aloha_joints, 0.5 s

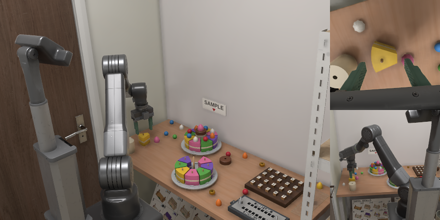R joints -49 51 69 0 61 -32, 497 403 81, 0 0 -100, 99 -16 0, 70. Torso joints 493. Base. Camera -555 -1050 999, 58 70 -41, 75 -66 -7
[-0.857, 0.882, 1.202, -0.005, 1.056, -0.551, 0.64, 0.493, 0.000, 0.000, 0.000]

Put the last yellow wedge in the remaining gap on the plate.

[-0.860, 0.946, 1.221, -0.006, 0.975, -0.544, 0.64, 0.493, 0.000, 0.000, 0.000]
